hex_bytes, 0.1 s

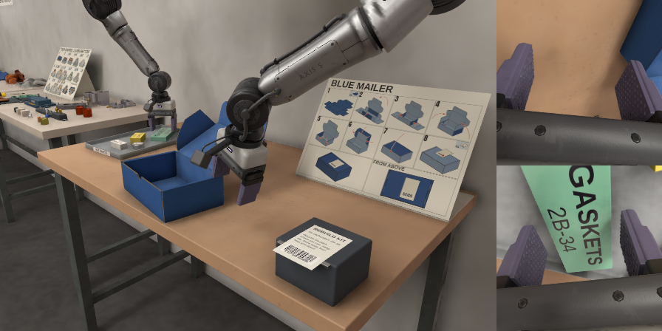R -328 368 1458, 0 100 0, -100 0 9, 72. L -29 289 700, -19 95 25, -57 -32 75, 80. Base. Camera 409, 0 34 94, 100 0 0

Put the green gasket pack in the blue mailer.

7FF80184480380780D43F80080080080080080025D800800800
